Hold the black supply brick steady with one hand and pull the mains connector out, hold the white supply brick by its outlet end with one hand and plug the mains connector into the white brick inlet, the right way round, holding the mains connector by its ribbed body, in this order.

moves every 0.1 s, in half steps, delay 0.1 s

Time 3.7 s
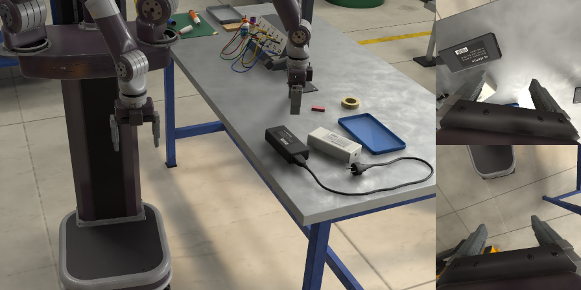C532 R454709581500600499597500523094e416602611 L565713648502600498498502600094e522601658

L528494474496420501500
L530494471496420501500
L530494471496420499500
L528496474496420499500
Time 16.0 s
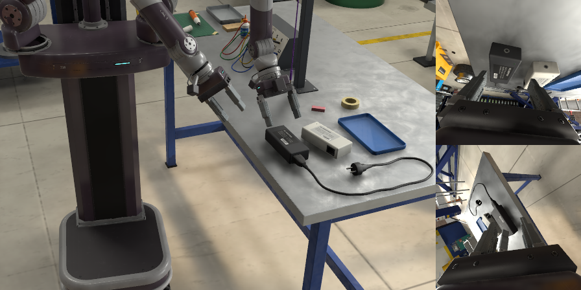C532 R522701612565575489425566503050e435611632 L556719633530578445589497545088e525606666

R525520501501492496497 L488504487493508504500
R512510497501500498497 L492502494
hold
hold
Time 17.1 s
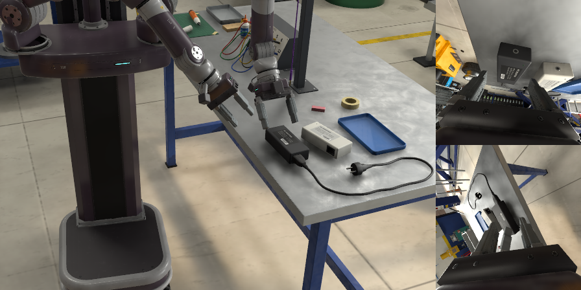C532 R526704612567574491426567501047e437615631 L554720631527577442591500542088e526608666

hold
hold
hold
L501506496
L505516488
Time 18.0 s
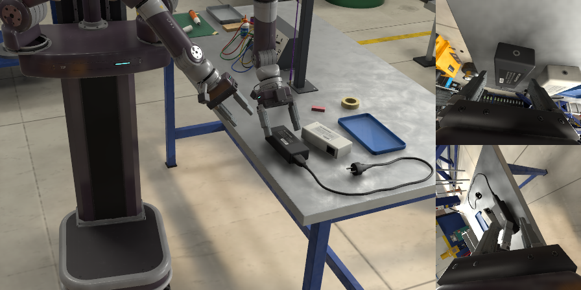C532 R526703612567574491426567501047e437614631 L557727626526577442591501542088e529616661

L509524481
L505516488
R495498503 L500506494
hold
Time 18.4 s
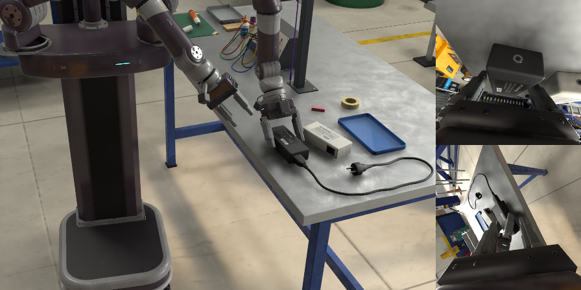C532 R526703612567574491426567501047e437614631 L559732622526577442591501542088e530620658

hold
L499498502499500498460
L498498501499500498460
L498498501500500500460
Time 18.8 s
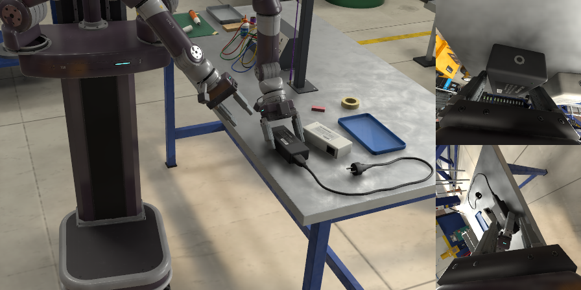C532 R526703612567574491426567501047e437614631 L559732622527577442591500542086e530620658

L498498501500500500490
L498498501500500500490
L498498501500500500490
hold
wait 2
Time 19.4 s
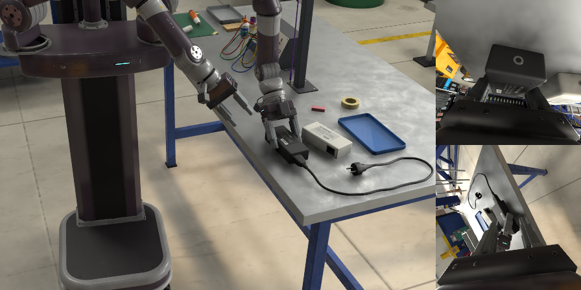C532 R526703612567574491426567501047e437614631 L559732622527576442591500542069e530621658

hold
L498484501502500499500
R498500501 L497472503503502497500
R498500501501500498500 L492466508505508488500
R496502501 L485468514507514480500
R499502502501498498500 L483476515508518475500
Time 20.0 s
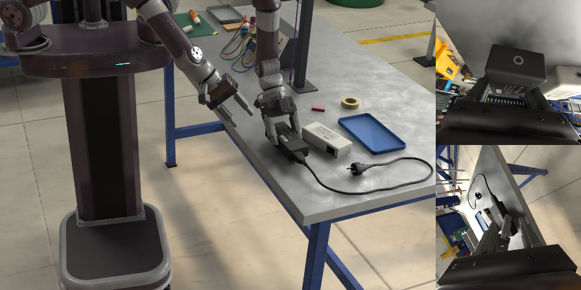C532 R526704612567574492426567501047e437615631 L559729622528577443592496540069e529616658

R499506502501498498500 L483486513509518473500
R502506499501500496500 L483492513507518473500
R502506499501500496500 L483490513505520474500
R500508500501498496500 L483488513503520472500
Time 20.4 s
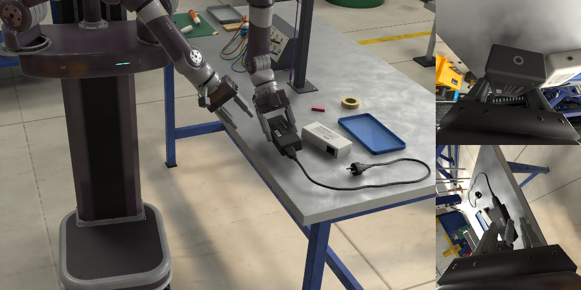C532 R527705612569572493428569501047e437618630 L555726625536575444593474525069e525614660

R500510500501498496500 L483490513501518473500
R502508499501498496500 L483490513497518472500
R504508499501498496500 L482488511495520472500
R502508499503498495500 L482488511495520472500
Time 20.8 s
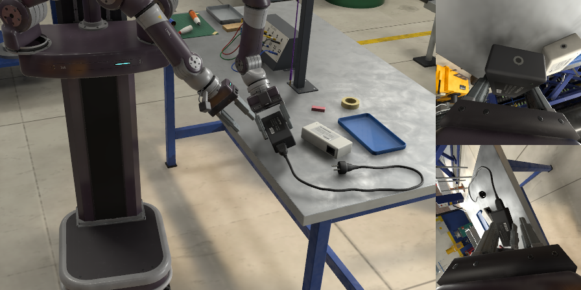C532 R528708611571570495430571501047e437621629 L552725628542567439589456512069e525618665

R502508499503500495500 L482488511493518473500
R502506499501500496500 L482488509489520474500
R501506502501498496500 L482488509487520475500
R501502502 L482488509487518475500
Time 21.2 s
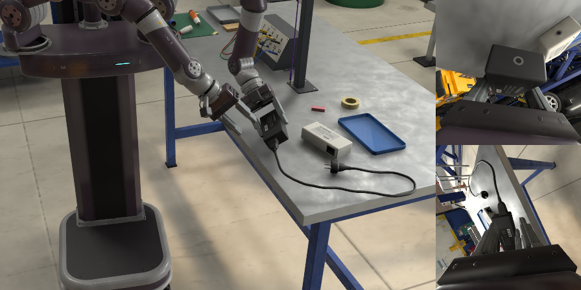C532 R529710611573568496432573501047e437624628 L549723630544555429580440502069e525623673

R499504502 L480488510486518477500
R498502501499500498500 L482488509487518481500
L483488507488514485500
L491490505491508490500
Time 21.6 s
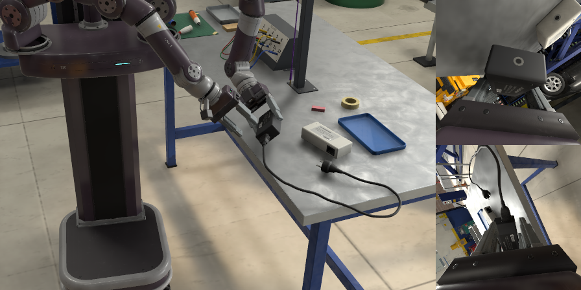C532 R529711611574568497432574501047e437626628 L546722631542543420571429498069e526628679

hold
L498496501498500499500
hold
hold
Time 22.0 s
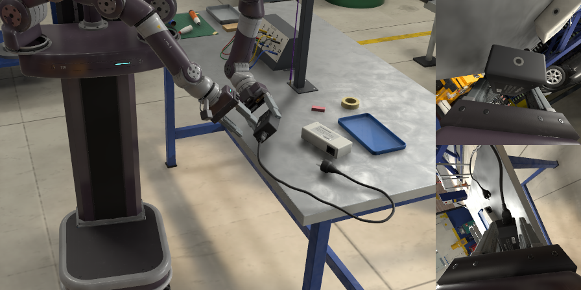C532 R529711611574567497433574501047e436626628 L545721632541539417567426499069e526630681

hold
R506504500
R518512497502498499500
R528520497501496498500
R532524496501496498500
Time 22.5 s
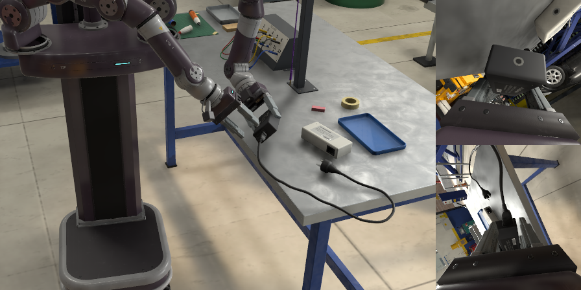C532 R531712611574567498433574501047e438628628 L545721632541539417567426499069e526630681

R530522496501496498500
R524520498
R519516501
R515512502 L496496501498500499500
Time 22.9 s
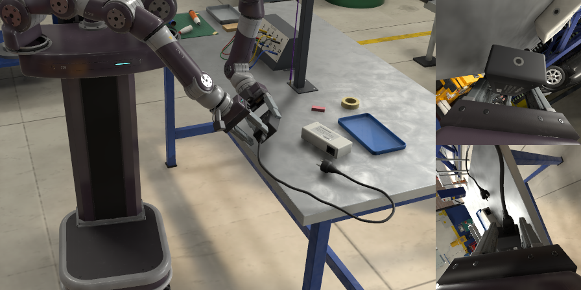C532 R538717610574567500433574500047e443636626 L545721631541539417567426499069e526630681

R509504502
hold
L499494502
R496498501500500500460
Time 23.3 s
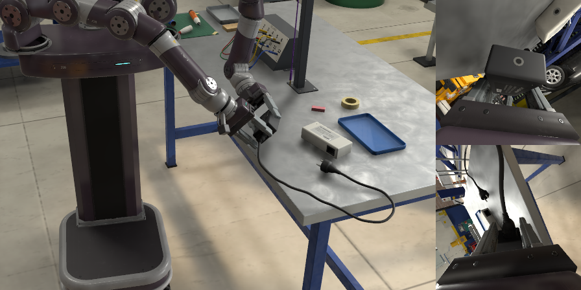C532 R541719610575567500433575500047e444639626 L545721631541538417567426499069e526631681

R496498501500500500460
R496498501500500500460
R496498501500500500490
R494498502500500500490
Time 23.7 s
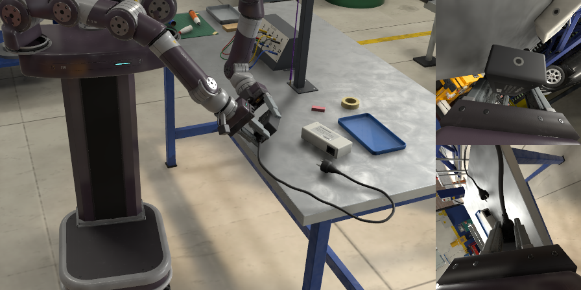C532 R541719610574567500433574500027e444639626 L545721632541538417567426499069e526631681

R494496502500500500490
hold
hold
hold
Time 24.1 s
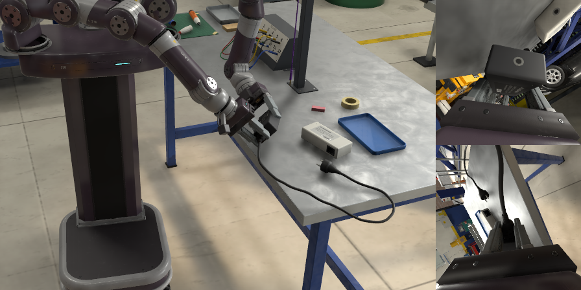C532 R541719610574567500433574500027e444639626 L545721632541538417567426499069e526631681

R496498501
hold
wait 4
R494496502
hold
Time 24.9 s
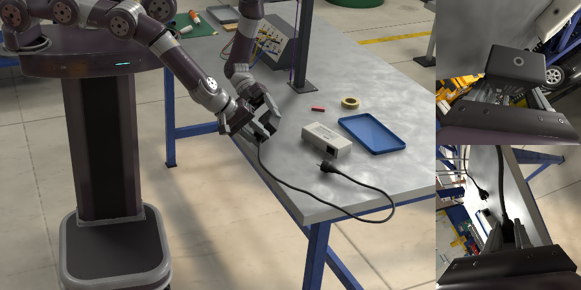C532 R541719610574567500433574500027e444639626 L545721632541538417567426499069e526631681

hold
R493496498
R492496492
R492494486
R491494482
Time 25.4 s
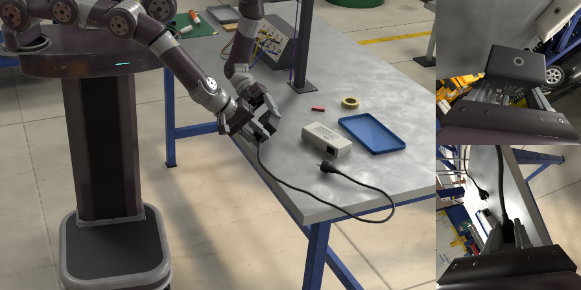C532 R540719609574567500433574500027e444639626 L545721631540538417567426499069e526631681

R492492477
R490492472
R488490464498504499500
R489490458
